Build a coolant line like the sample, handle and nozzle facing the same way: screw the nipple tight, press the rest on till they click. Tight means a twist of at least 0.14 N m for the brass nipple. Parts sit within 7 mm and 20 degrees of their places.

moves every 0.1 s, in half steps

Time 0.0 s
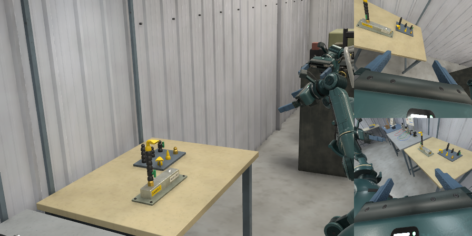C516 R652600747428540444437495577110e700645810 L602605649439545565559472575110e640639566

hold
R500494500 L500494500
R500482500e500482500 L500482500e500482500
R500464500e500464500 L500464500e496466501
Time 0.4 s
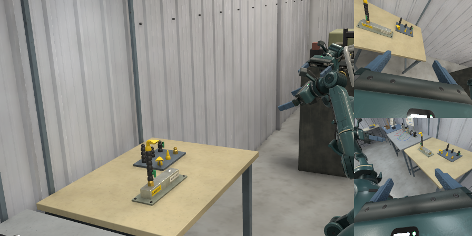C516 R652597747428540444437496577110e700643810 L602602648439545565559472576110e640637566

R502450499e497452499 L500450500e489454504
R500450500e497450499 L500450500e491452503
R498452501e500452500 L500452500e496452501
R500454500e502454499 L500454500e502454499
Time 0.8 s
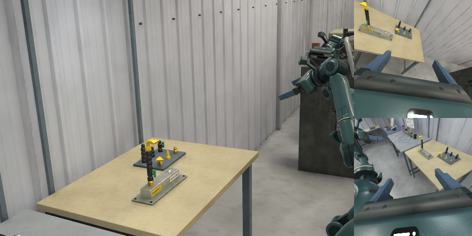C516 R652586747428540444437495577110e699633810 L602592648439545565559472576110e638627567

R500462500e503462501 L500462500e511458496
R500478500e504478500 L500478500e521470494
hold
hold
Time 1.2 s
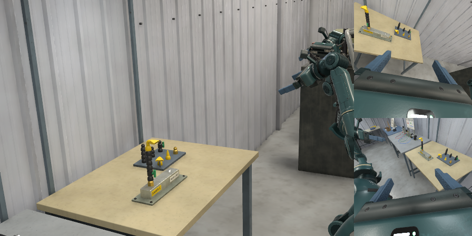C516 R652582747428540444437495577110e700628810 L602588648439545565559472575110e641621566

hold
hold
hold
hold
B502503500
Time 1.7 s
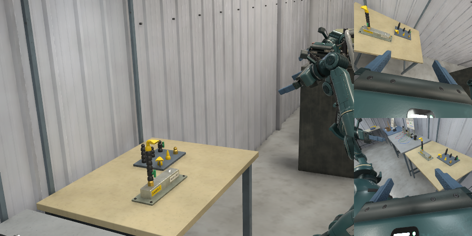C516 R652582747428540444437495577110e700628810 L602588648439545565559472576110e641621566

B504506501
B507509501
B509512501
B511515501
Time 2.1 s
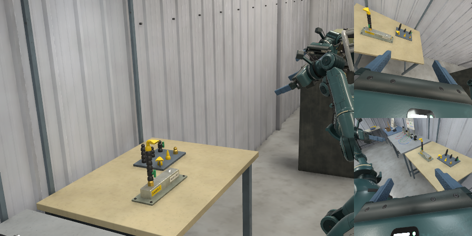C516 R647582745428540443437495577110e696628808 L597588646438545565559472576110e637621564

B513518502
B516520503
B518523503
B519525503
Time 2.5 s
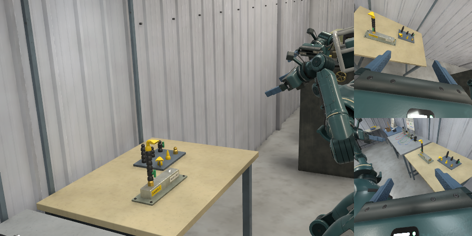C516 R636582741428540443436495577110e685628805 L587588642438545564559472576110e628621560

B520528503
B522530503
B524532503
B526534504
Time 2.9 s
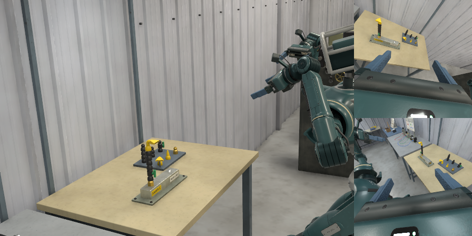C516 R621582735429540442435495576110e669628799 L572588635437545564558472577110e614621554

B527536504
B528537504
B528538504
B529539504
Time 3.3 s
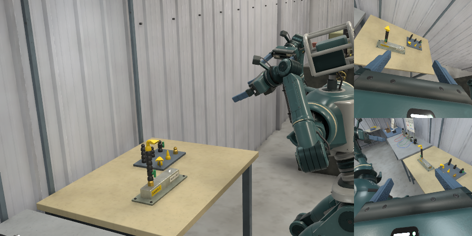C516 R601582727430540441435495575110e650628792 L554588627437545563557472577110e598621546

L500500500 B530540504
B531541505
B531541505
B531541505
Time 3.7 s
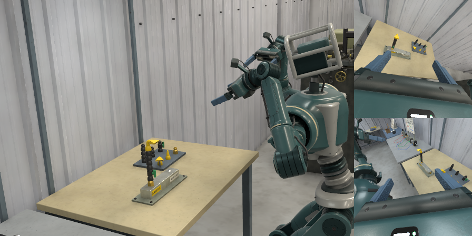C516 R580582718431540440434495575110e628628784 L535588617436545562556472578110e579621537

B530541504
B530541504
B530540504
B529539505
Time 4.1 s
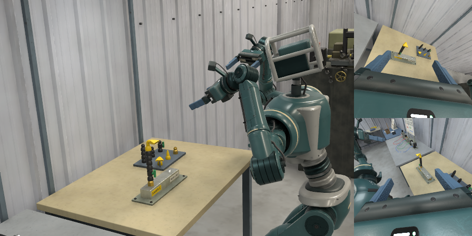C516 R560582709431540440433495574110e607628775 L516588608435545561555472579110e561621528

B528538504
B528537504
B527535504
B525534504
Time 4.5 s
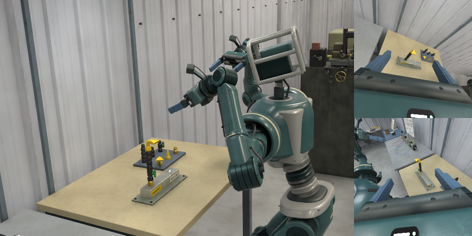C516 R544582702432540439432495573110e587628768 L500588600434545560554472579110e545621520

B524532503
B522530503
B521527503
B519525503
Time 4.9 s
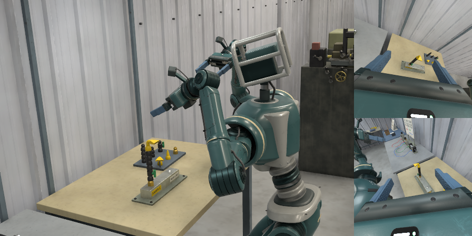C516 R527582694433540438431495572110e571628761 L485588592434545560553472580110e531621513

B517523503
B515520502
B513517502
B511514501
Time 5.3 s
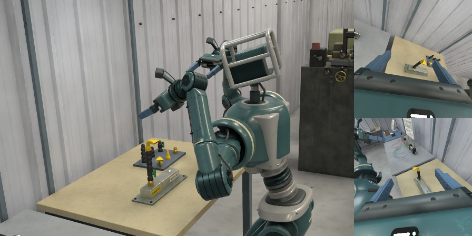C516 R517582689433540438431495572110e560628756 L476588587433545559553472580110e522621508

B508512501
B506509501
B504505501
hold
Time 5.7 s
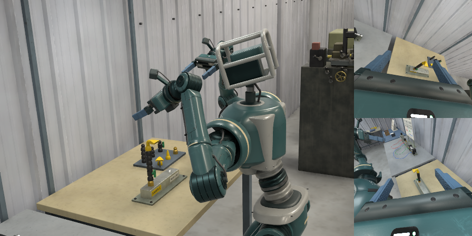C516 R513582687433540438430495572110e556628754 L472588585433545559553472580110e518621506

hold
hold
hold
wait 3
E494507
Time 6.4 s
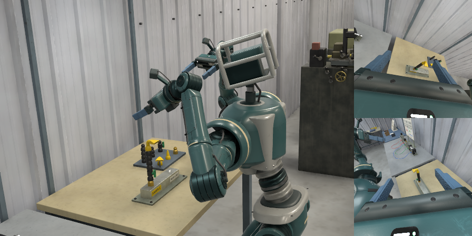C516 R514582688433540438430495572110e556628754 L472588585433545559553472580110e518621506

E473529
E445560
E421587
E413595
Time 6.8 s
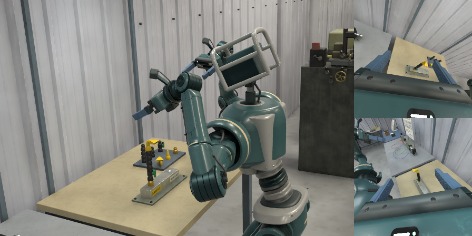C516 R514582688433540438430495572110e556628754 L472588585433545559553472580110e518621506

E426581
E453551
hold
hold
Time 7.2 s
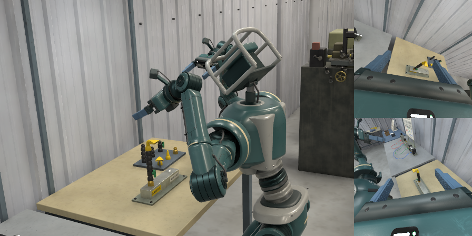C516 R514582688433540438430495572110e556628754 L472588585433545559553472580110e518621506

hold
hold
hold
hold
R495516512503500497460
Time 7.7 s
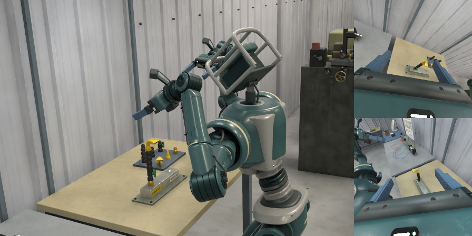C516 R514582688433541438430495572110e556628754 L472588585433545559553472580110e518621506

R489538527505500493460
R480564548508502488460
R474584562511502482460
R470598573516502476460
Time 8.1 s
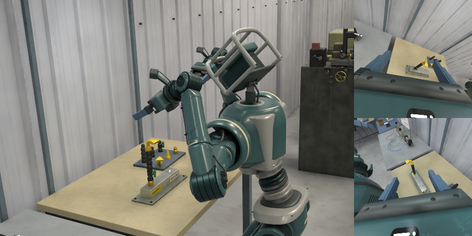C516 R510594697436549441431497572079e561636755 L472588585433545559553472580110e518621506

R470604576519504470465e547528510
R469606578521506469500e552510511
R471604580523506468500e554492514
R472604579524506467500e535488510
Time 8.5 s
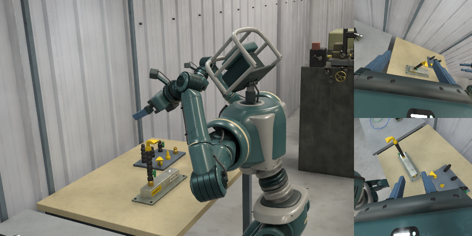C516 R503618715450572453433502574044e571639758 L472588585433545559553472580110e518621506

R475604579527506467500e522482508
R474604577527506467500e516480507
R475602579527508467500e504478505
R475602579527508467500e490484501
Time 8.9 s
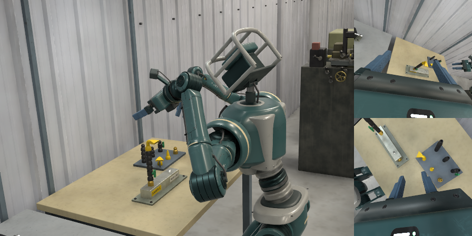C516 R497640731468590470437504578044e575635759 L472588585433545559553472580110e518621506

R475602579527508470500e480488498
R474600577527508470500e472498495
R474600577526506472500
R474600574523506475500
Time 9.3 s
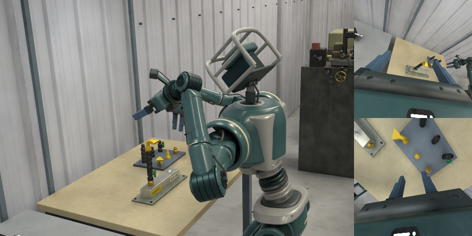C516 R492661748488598488442503581044e569635758 L472588585433545559553472580110e518621506

R476598570520506478500
R478586558517504483500
R481570542514502488500
R486552527509502495500
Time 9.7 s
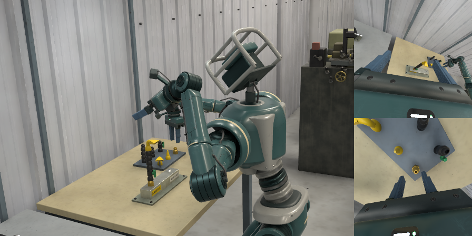C516 R488678759500600498444501583044e562638755 L472588585433545559553472580110e518621506

R492534515504502499500
R495518504
hold
hold
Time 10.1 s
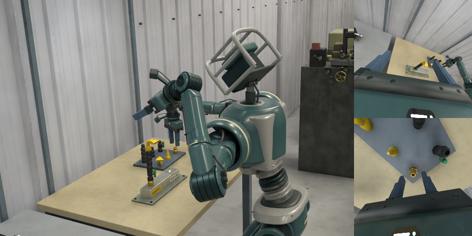C516 R487682760500600499445501583044e561640755 L472588585433545559553472580110e518621506

hold
hold
R501516502500498500500
R501534502500496500500
R504548502502494499500
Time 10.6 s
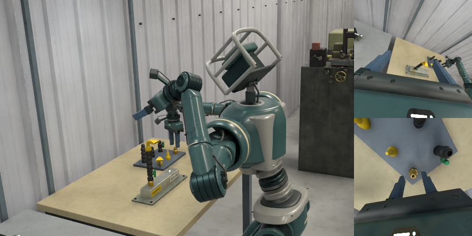C516 R487685760499600499444500583044e561641754 L472588585433545559553472580110e518621506

R503550500
R500540500
R500526500500498500460
R500512500500498500460
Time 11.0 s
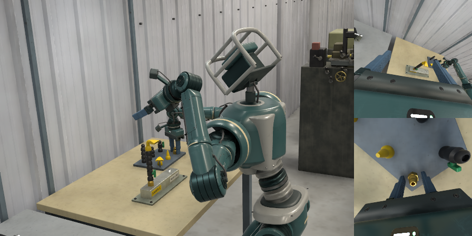C516 R487693761500600500442500581038e562644754 L472588585433545559553472580110e518621506

R500504500500500500462
hold
hold
hold
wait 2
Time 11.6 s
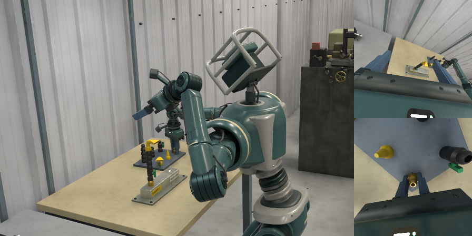C516 R487694761500600500442500581023e562644754 L472588585433545559553472580110e518621506

R500478497500498500500
R499454490500492500500
R497432469498472501500
R495426444498450501500
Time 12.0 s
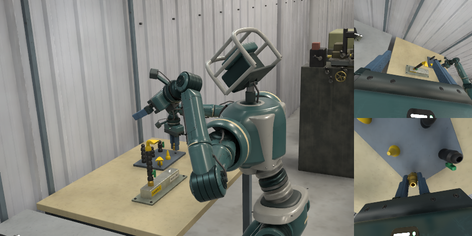C516 R487686758500600500435500576023e562641754 L472588585433545559553472580110e518621506

R492436420500432500500
R492454404500422500500
R491470400500418500500
R491478403500416500500e474478494
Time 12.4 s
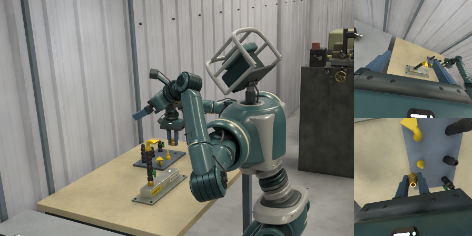C516 R486675739499600500405499531023e558638754 L472588585433545559553472580110e518621506

R492484404499412498500e468478490
R492488404500412500500e468488487
R492492404500412500500e463482484
R492494404500412500500e458476481
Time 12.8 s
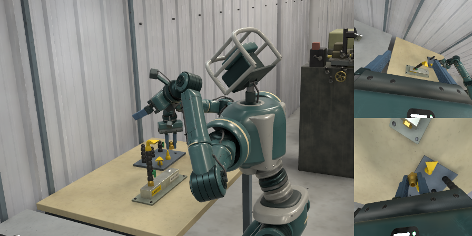C516 R485673719499600500405499468023e551634751 L472588585433545559553472580110e518621506

R493494401500414500500
R493496399498416501500
R493500396498418501500
R492504397500424500500
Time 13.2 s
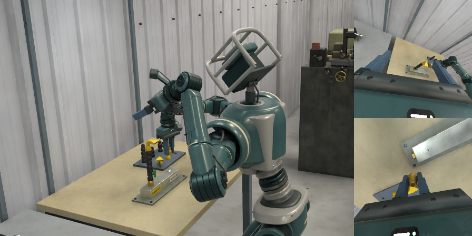C516 R483672698499600500442499419023e540632745 L472588585433545559553472580110e518621506

R492512407500438500500
R494518424500454500500
R497524453500472500500
R499526477500486500500
